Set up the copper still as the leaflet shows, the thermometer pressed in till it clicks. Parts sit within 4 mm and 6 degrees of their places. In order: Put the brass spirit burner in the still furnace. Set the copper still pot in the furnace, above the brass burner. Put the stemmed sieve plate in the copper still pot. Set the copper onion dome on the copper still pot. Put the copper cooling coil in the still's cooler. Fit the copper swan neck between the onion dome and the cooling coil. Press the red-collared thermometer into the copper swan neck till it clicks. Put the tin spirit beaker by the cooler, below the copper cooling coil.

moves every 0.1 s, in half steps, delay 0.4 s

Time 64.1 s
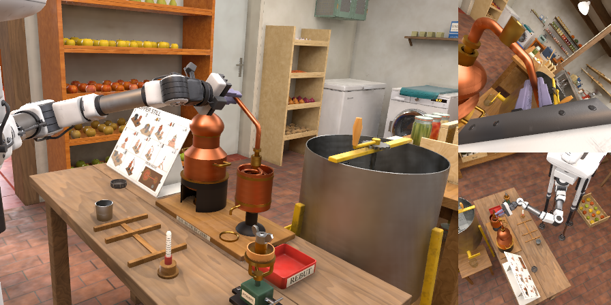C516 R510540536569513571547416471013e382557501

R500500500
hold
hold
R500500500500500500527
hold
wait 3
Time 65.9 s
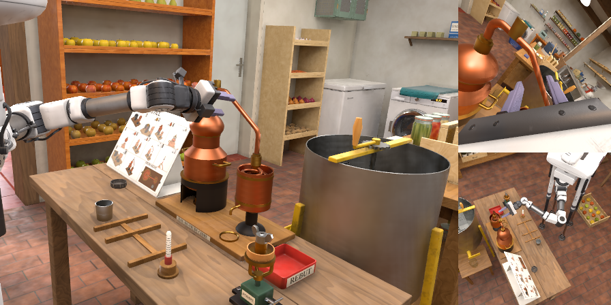C516 R501546525571520568554422467055e372556500

R474546455507524532500e464452485
R476544456507524532500
R476544456507526532500
R476542456507526530500
R476542459507526530500
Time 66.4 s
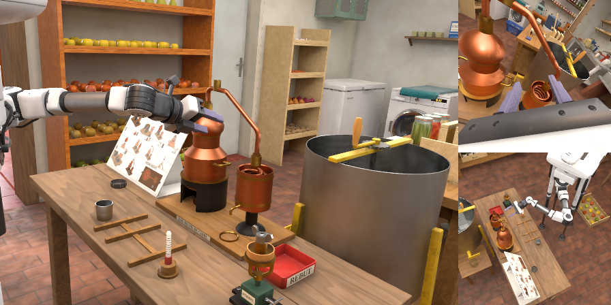C516 R494557514574534558565441453055e363548497

R477542461509528528500e479446482
R477542461507530527500e483446480
R477542461507530527500
R477540461506530525500
R477540461507532524500
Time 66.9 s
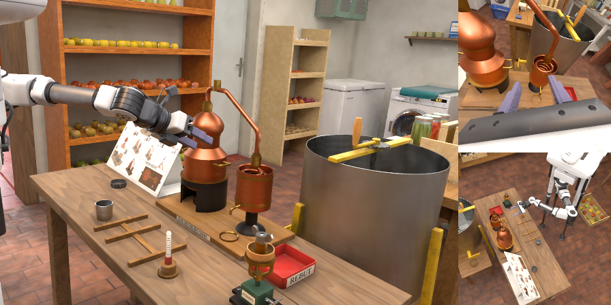C516 R487569502574552544565465432055e355534493

R478540459506534523500
R478542459506534523500e494484492
R478542459507534521500e496496496
R478544459506536520500e493506499
R476542459506536520500e494512500
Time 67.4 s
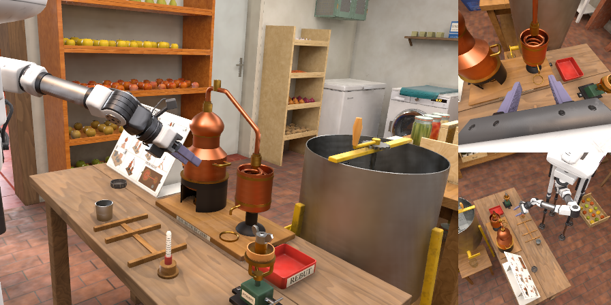C516 R482578493571563530552481416055e352525489

R477542458504536518500
R476544456506538517500
R476546456506538514500
R474548455504538516500
R476550454503538514500
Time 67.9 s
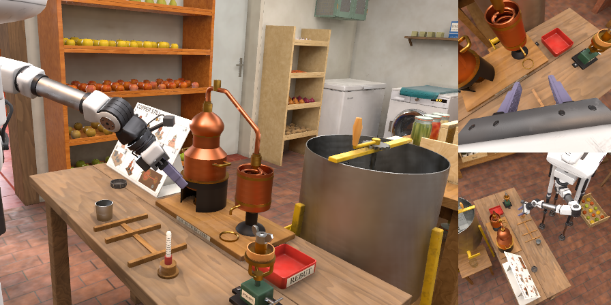C516 R476589483566574513527494404055e350524488

R477552452503540511500
R477556452502538510500
R478560451502536510500
R483556458500532508500
R491546469500524506500
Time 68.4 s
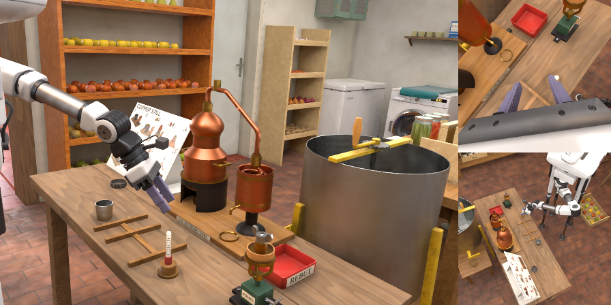C516 R470601472557582497495500400055e351524488

R497528483500514503500
R500512492
hold
hold
R508518500
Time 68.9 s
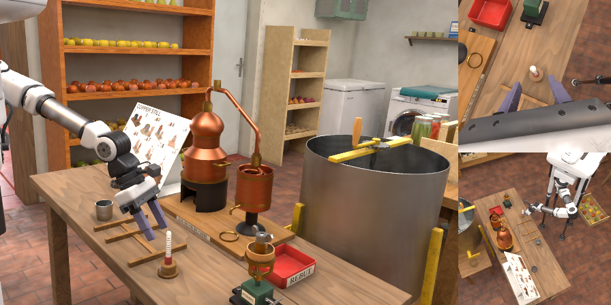C516 R466614462549585483468499405055e355530492

R518534498
R523544497
R521544496503500500500
R520542494
R518538496
R516532496
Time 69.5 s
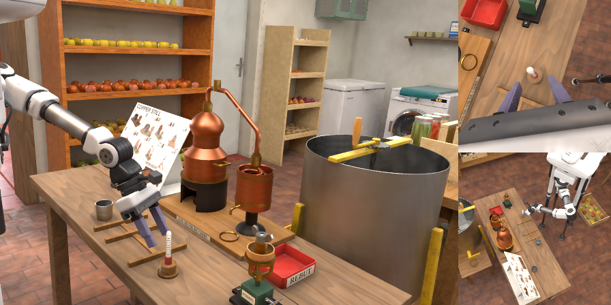C516 R468618462549585482467499405055e358533494

R513528496e520524508
R508516497e514510506
hold
hold
R499500499500500500460
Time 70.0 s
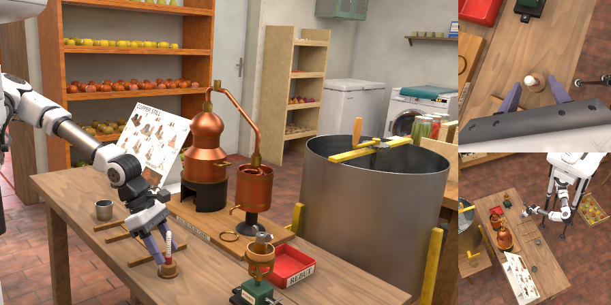C516 R473628460549586483467500405055e366543498

R500500500500500500460
R500500500500500500460
hold
R500500500500500500460
R500500500500500500462
hold
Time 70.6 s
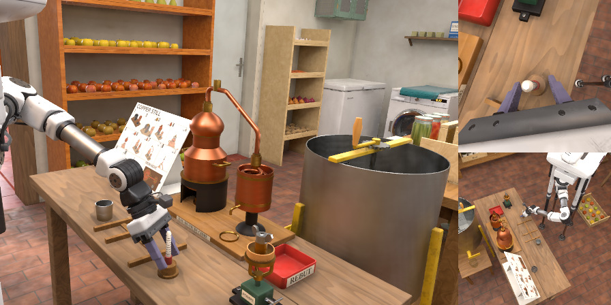C516 R474630460549586484468500405055e367543498

hold
hold
hold
R500480500
R500458503500498500500
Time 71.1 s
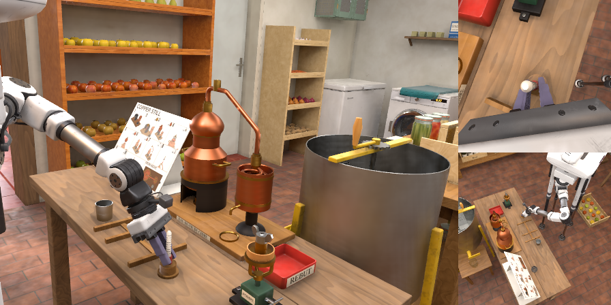C516 R474630460549586484468500405016e367543498

R504434518500494500500
R509422537500488500500
R513412555500482500500
R516408563500478500500
R518408571500474500500
R519408572500472500500
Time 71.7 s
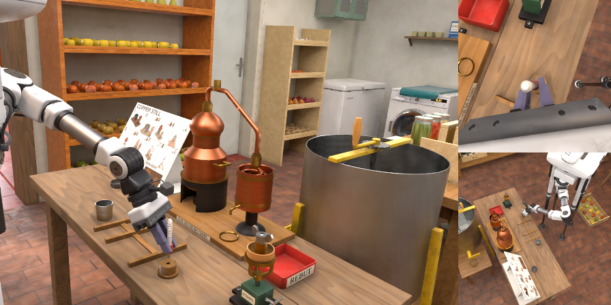C516 R474621462549586485470500405016e366538497

R520410573500470500500e490470487
R519410575501470499500e491488492
R518410573501468499500e497490494
R518410573500468500500e503496500
R519410575500466500500e513486501
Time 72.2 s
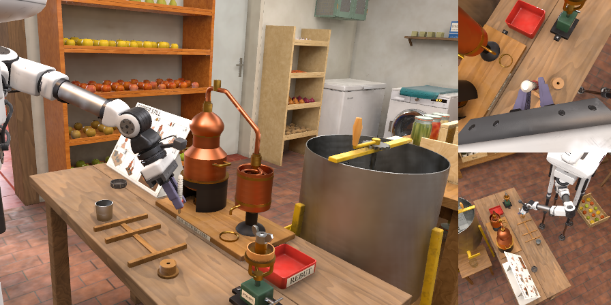C516 R478598478551586495490500400016e362524493

R518412576500466500500e518492504
R518412576501466499500e524488504
R518412576501466499500e531496508
R518412576501466501500e537492508
R518412576501466501500e545494511
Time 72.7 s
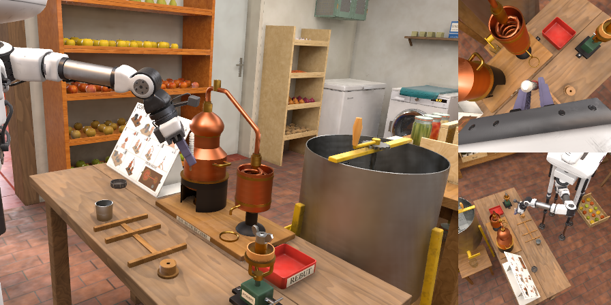C516 R483575497551585509518500402016e362521492

R518414576500466500500e548490508
R516412578501466499500e550480504
R516414578503468500500e559486505
R518412576503470500500e564484504
R519416578500472500500e574492505
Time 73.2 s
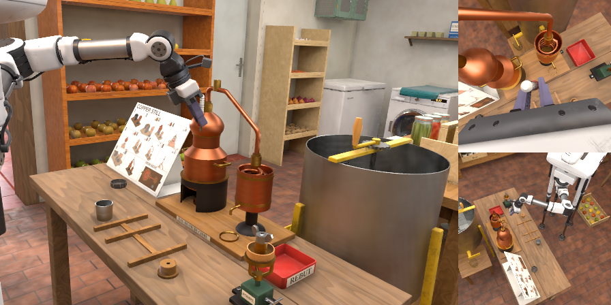C516 R487553516546586524546500411016e370519494

R518418579501472499500e576486499
R518426579503476500500e583494498
R516436575503480500500e581486492
R515462562501484501500e565488491
R510484547503488500500
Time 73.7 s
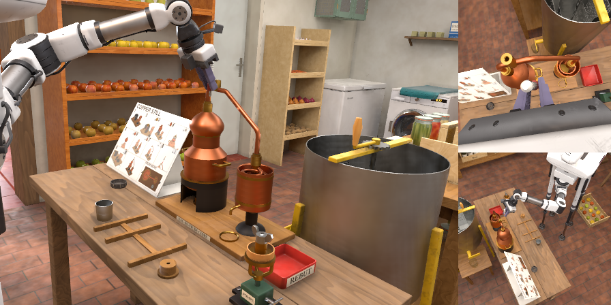C516 R492531535539586534567499426016e385516495

R506498525
hold
R500500503500500500500
hold
hold
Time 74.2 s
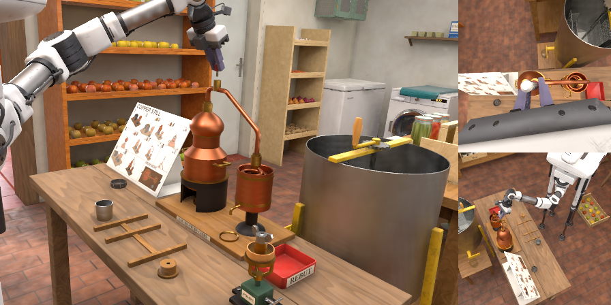C516 R495521550533585540578500437016e402513493

hold
R501508499
R501516499
R500522500
R499520501
R500516500
